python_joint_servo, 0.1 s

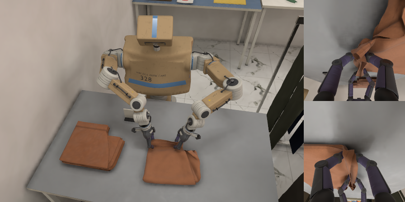R joints 116 -7 -123 76 -45 28 3, 444 5 17, 3 22 -98, -100 4 -2, 5, tips 0 -29 145, 0 -8 141. L joints 105 30 -106 93 -58 20 -24, 439 134 17, -2 -39 -92, 100 -4 0, 2, tips 0 26 144, 0 7 141. Torso joints 376. Base. Camera 1167 117 1177, -66 -10 -74, -10 99 -4
right.servo_j([2.021, -0.114, -2.155, 1.321, -0.785, 0.497, 0.056])
right.gripper.move(0.005)
right.move_thumb(0.000, -0.029, 0.145)
right.move_index(0.000, -0.008, 0.141)
left.servo_j([1.836, 0.515, -1.854, 1.615, -1.006, 0.347, -0.427])
left.gripper.move(0.002)
left.move_thumb(0.000, 0.026, 0.144)
left.move_index(0.000, 0.007, 0.141)
torso.move(0.376)
base.move(0.000, 0.000, 0.000)

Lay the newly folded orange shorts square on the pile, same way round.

right.servo_j([2.018, -0.115, -2.157, 1.316, -0.786, 0.509, 0.054])
right.gripper.move(0.000)
right.move_thumb(0.000, -0.002, 0.136)
right.move_index(0.000, -0.035, 0.121)
left.servo_j([1.836, 0.511, -1.854, 1.611, -1.010, 0.353, -0.425])
left.gripper.move(0.000)
left.move_thumb(0.000, 0.002, 0.135)
left.move_index(0.000, 0.034, 0.121)
